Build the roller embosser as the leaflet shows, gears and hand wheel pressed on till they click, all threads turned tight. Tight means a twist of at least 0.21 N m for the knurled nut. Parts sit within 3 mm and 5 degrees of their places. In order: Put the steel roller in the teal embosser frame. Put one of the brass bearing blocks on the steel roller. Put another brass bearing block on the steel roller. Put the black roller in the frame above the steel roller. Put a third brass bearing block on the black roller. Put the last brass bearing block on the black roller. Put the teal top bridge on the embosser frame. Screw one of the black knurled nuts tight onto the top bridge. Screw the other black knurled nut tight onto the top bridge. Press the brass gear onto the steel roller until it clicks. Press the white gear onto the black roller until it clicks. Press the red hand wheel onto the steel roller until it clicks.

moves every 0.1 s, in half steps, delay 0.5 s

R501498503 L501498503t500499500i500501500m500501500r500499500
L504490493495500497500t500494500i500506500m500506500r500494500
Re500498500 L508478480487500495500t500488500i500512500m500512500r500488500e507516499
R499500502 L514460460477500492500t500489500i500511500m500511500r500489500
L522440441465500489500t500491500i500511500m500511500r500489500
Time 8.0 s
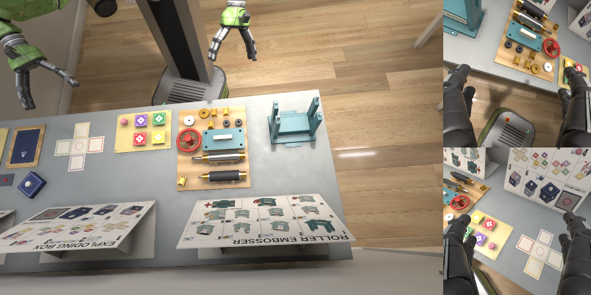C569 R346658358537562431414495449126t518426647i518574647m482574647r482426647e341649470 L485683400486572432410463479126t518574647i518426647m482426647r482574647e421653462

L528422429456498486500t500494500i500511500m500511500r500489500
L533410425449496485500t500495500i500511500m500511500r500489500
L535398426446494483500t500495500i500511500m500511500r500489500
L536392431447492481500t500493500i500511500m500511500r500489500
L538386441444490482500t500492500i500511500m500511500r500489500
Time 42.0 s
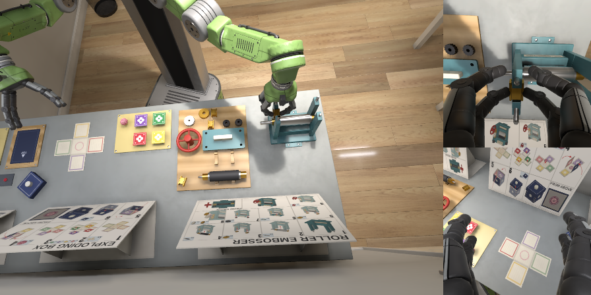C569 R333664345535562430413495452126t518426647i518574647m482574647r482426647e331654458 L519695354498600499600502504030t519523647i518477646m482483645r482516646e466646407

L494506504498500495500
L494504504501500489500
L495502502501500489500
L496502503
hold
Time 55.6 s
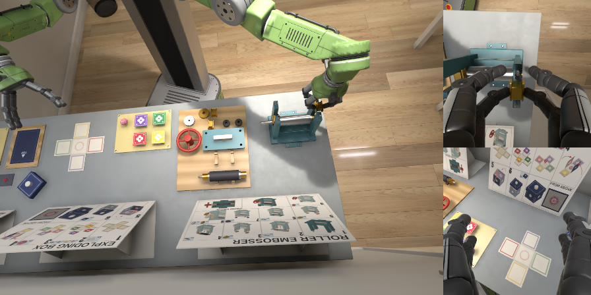C569 R333664345535562430413495452126t518426647i518574647m482574647r482426647e331655458 L552688355498599513600501504030t518523646i518477647m482483646r482516646e491620394

L499522502499500497500
L498532504
L498542504500500496500
L498544504499500493500
L498540504501500489500
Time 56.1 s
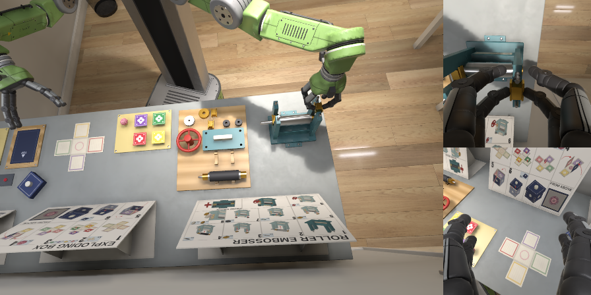C569 R333663345535562430413495452126t518426647i518574647m482574647r482426647e331655457 L552690355499600499600501504030t519523646i518477647m482483646r482516646e489629400

L501528503500500487500
L501516503
L500508504499500497500
L501504503499500506500
L501504503499500511500
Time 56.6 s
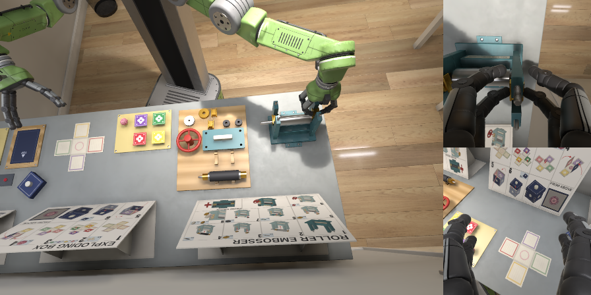C569 R333664345535562430413495452126t518426647i518574647m482574647r482426647e331655457 L552700355503600499600497504030t518523646i518477647m482483646r482516646e487634400

L501504503500500509500
hold
hold
L498502504
Lm500496500r500505500
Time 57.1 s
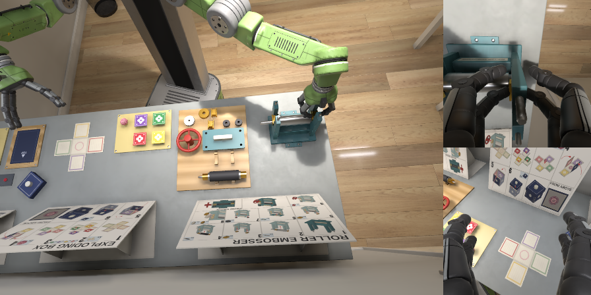C569 R333664345535562430413495452126t518426647i518574647m482574647r482426647e331655457 L552703355505600499600495504030t519523646i518477647m482483646r482516645e486638401

Lm500489499r500510499
hold
Lm500488500r500511500
Lm500485501r500504500
Lm500486503r500500501
Lm500494503
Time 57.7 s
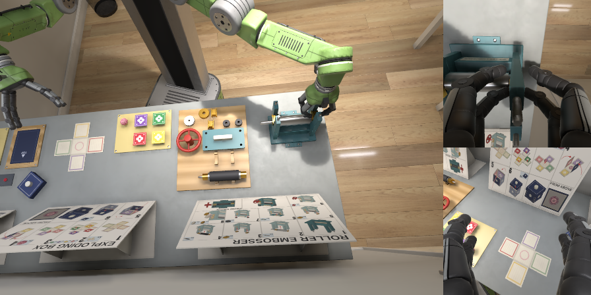C569 R333664345535562430413495452126t518426647i518574647m482574647r482426647e331655457 L552703355502600499600498504030t519523646i518477647m482482645r482517645e488635400

Lm500505503
Lm500508503
Lm500509502
Lm500513500
Lm500517497
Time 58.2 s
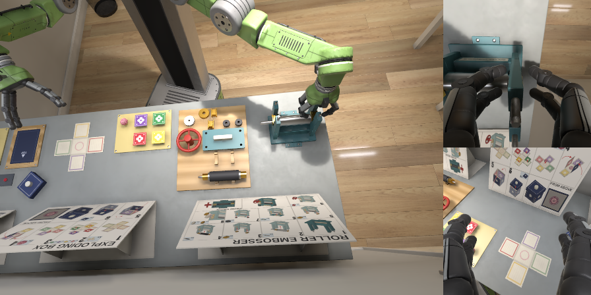C569 R333664345535562430413495452126t518426647i518574647m482574647r482426647e331655457 L553704355502600499600498504030t519523646i518477647m482468644r482527645e488635400

Lm500516495
Lm500508496
Lm500498497
Lm500491498
Lm500488500
